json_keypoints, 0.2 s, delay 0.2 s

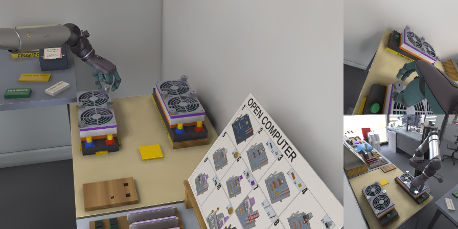R 596 323 99, -1 0 -100, 89 -46 -1, 36, tips 15 21 124, 24 71 125, 6 72 125, -10 40 62, -22 40 56. Base. Camera 246 -1001 848, 36 76 -54, 91 -41 2
{"arm": {"points": [597.0, 323.0, 218.9, 571.4, 335.5, 99.0, 620.8, 309.9, 98.7], "thumb": [14.9, 21.2, 124.3], "index": [24.3, 71.2, 125.4], "middle": [6.0, 72.4, 125.4], "ring": [-10.2, 40.4, 61.6], "little": [-21.6, 39.8, 56.1]}, "base": [0.0, 0.0, 0.000]}

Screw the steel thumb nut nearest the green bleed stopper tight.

{"arm": {"points": [595.6, 324.4, 218.4, 569.9, 311.4, 98.6, 620.5, 335.8, 98.2], "thumb": [15.0, 21.3, 124.3], "index": [23.8, 72.2, 125.3], "middle": [5.9, 72.5, 125.4], "ring": [-10.2, 40.3, 63.9], "little": [-21.7, 39.5, 57.9]}}
